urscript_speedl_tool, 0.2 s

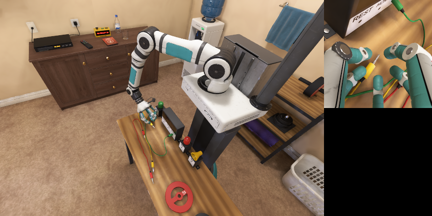R -20 876 686, 55 65 -53, -81 24 -54, 42, tips 0 -29 146, 28 -9 147, 17 23 147, -17 24 147, -27 -9 146. Base. Camera 931, 5 73 68, 100 -6 0

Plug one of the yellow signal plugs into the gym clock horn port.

speedl(in_tool([0.002, 0.002, 0.008, 0.00, 0.00, 0.00]), a=5)
rq_move(187)
set_thumb([0.000, 0.000, 0.000])
set_index([0.000, 0.000, 0.000])
set_middle([0.000, 0.000, 0.000])
set_ring([0.000, 0.000, 0.000])
set_little([0.000, 0.000, 0.000])
set_base([0.000, 0.000, 0.00])
